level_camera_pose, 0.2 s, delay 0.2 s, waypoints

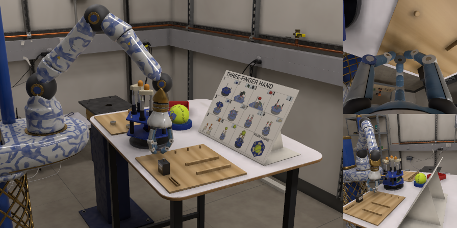R -58 604 1423, -9 99 -12, 44 -6 -89, 22, tips 0 -19 146, 17 9 146, -16 10 145. Base. Camera 650, 0 31 95, 100 1 0
R485651606491599488544494411022t500500500i500500500m500500500 B500500500

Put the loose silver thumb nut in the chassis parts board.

R485656606491599488544493411007t500511495i487493493m511493494
